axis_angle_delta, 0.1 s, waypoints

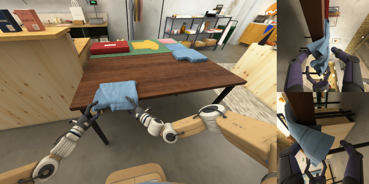R 506 -18 758, 84 51 -20, -23 0 -97, 99, tips 0 -58 146, 0 58 147. L 499 165 798, 89 -46 -4, 4 0 100, 45, tips 0 31 146, 0 -30 146. Base. Camera 115 -14 1249, 71 -13 -69, -18 -98 0

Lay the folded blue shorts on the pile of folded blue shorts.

right position: -0.1 0.0 -0.4; rotation: -0.44 0.80 0.41 0.6; gripper: 8.5; thumb: 0.0 1.4 0.1; index: 0.0 0.1 0.0
left position: 0.0 0.0 0.1; rotation: -0.09 1.00 -0.04 0.8; gripper: 3.9; thumb: 0.0 -0.2 0.1; index: 0.0 0.2 0.1
base: -0.1 0.0 0.0
